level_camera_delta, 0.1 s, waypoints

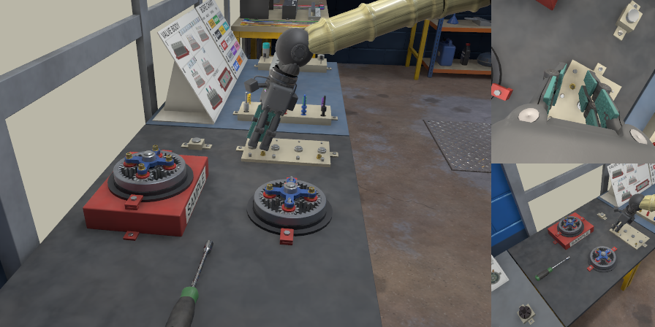R 34 448 973, -33 94 -3, -7 0 100, 35. Base. Camera 509, 0 47 88, 100 0 0

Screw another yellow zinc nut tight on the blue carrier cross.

R498500505500493501500 B500500500
